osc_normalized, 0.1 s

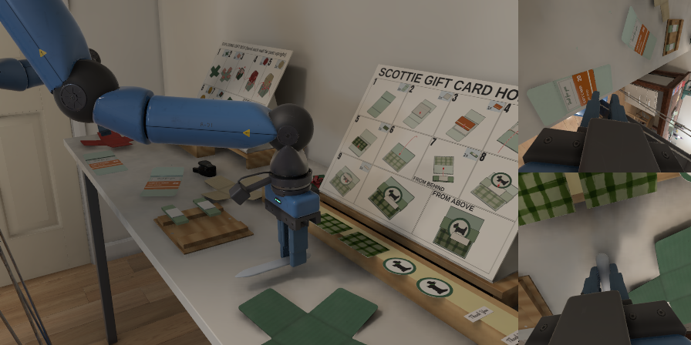R 390 -602 38, 5 -2 -100, -29 -96 0, 19. L 471 164 99, -19 -60 -78, -49 -63 60, 19. Base. Camera -162 -1059 452, 67 65 -35, 70 -72 -1

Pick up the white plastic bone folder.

[-0.002, 0.148, 0.046, -0.006, 0.014, 0.060, 0.81, 0.035, -0.104, -0.013, 0.039, -0.094, -0.218, -0.26, 0.000, 0.000, 0.000]
